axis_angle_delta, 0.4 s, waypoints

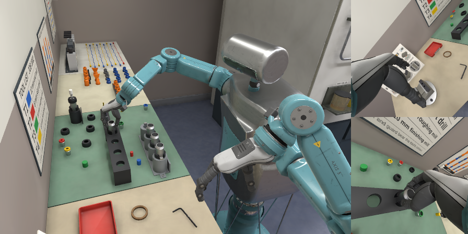R 627 -214 962, 0 0 -100, 89 -46 0, 23, tips 15 27 124, 25 65 125, 6 65 125. L 339 411 1181, 0 0 -100, -100 0 0, 96, tips 15 12 123, 21 -106 124, 4 -106 125. Base. Camera 531 778 1604, -16 -84 -52, -99 17 4

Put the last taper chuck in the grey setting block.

right position: 0.0 0.0 2.9; gripper: 0.8; thumb: 0.3 2.5 -0.9; index: -0.2 -1.3 -0.4; middle: -0.1 -1.4 -0.5
left position: 0.0 0.0 0.0
base: 0.0 0.0 0.0
